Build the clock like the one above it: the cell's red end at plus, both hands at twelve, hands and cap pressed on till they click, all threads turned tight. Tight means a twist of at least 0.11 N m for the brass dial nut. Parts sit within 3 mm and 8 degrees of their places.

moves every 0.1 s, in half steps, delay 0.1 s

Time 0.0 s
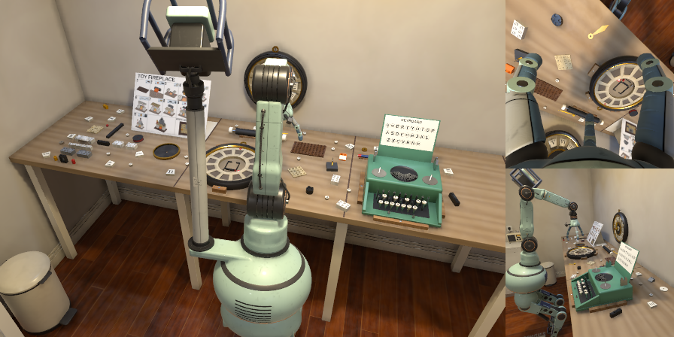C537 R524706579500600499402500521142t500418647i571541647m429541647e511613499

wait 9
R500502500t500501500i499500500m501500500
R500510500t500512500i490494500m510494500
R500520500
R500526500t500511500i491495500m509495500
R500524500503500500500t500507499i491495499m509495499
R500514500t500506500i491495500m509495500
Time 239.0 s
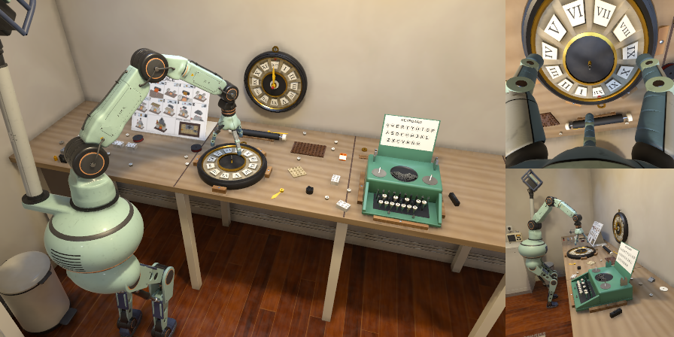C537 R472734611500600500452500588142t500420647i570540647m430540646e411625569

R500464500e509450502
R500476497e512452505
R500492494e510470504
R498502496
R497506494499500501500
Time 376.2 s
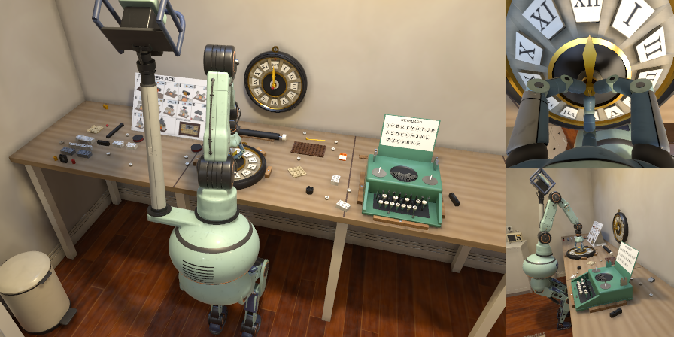C537 R472756608499600500565500424013t500485632i513507632m488506632e471621561

R500504500500496500500
Rt500502499i498498499m503499498
R500502500500498500500t500501500i499499500m501500500
Rt500499500i501501500m499500500
Rt500497500i503502500m497501500
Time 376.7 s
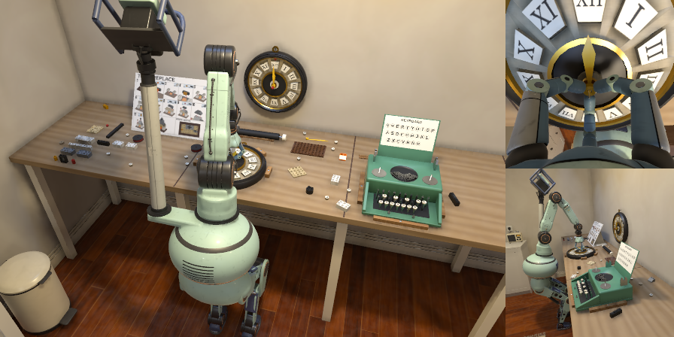C537 R472757609499600500567501426014t500484632i514507632m487507633e471621561

Rt500495500i504502500m496502500
Ri503502500
Rt500498500m497502500
hold
Rm499501500
R500494500m499501500
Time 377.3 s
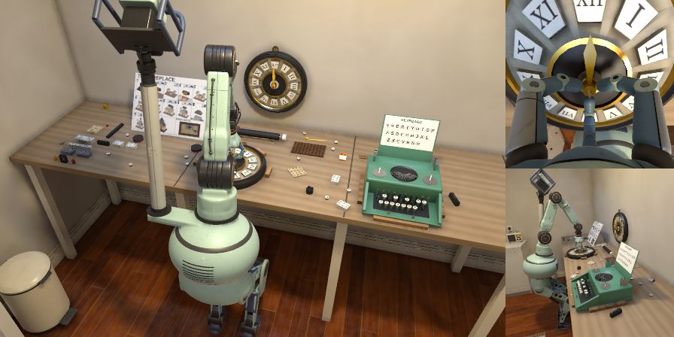C537 R472757608499600500567501426023t500480632i517510632m483509632e471621561

R500488500
R500486500
R500486500
hold
R500498500
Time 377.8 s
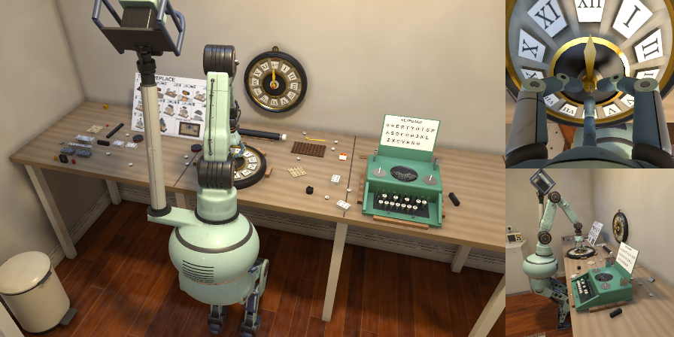C537 R472754608499600500567501426024t500480632i517510632m482510632e471620559

Rt500505500i496498500m504498500
hold
Rm504498500
Rt500504500i496498500m504498500
Rt500499500i500500501m501500500
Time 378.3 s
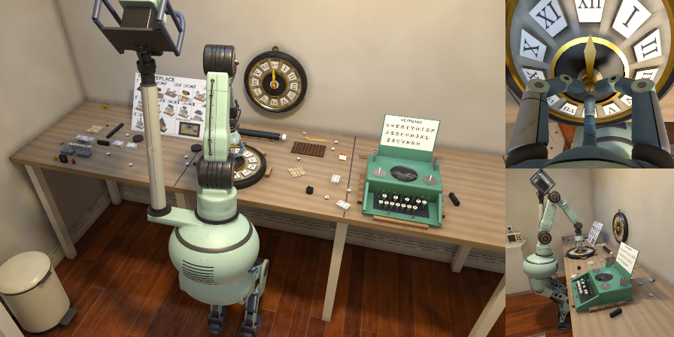C537 R472754608499600500567501426016t500485632i514508632m485508633e471620559

Rt500501499i497498498m503498498
Rt500502500i498499500m503499500
Rt500502500i497498499m503498499
Rt500503499i497498498m503498498
Rt500499501i501500501m500500501
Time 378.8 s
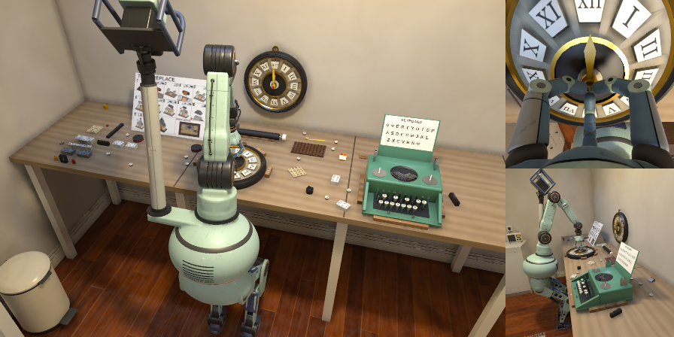C537 R472754608499600500567501426007t500488632i510505631m490506631e471620559

Rt500501499i498499499m502499499
Rt500502499i497499499m503498499
Rt500501500i499500500m501500500
Rt500502500i498499499m502499499
Rt500499502i502501502m498501502
Rt500499501
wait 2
R499504501
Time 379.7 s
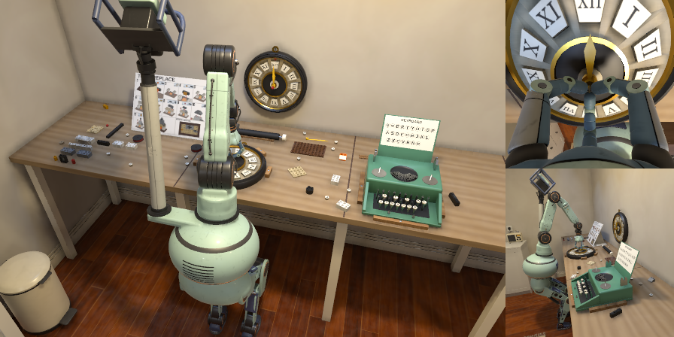C537 R472754608499600500567501426007t500488633i510506632m490505632e471620559

R499510501501500499500
R499516501
R499520501
R500526500
R500528500499500499500i500499501m500500501
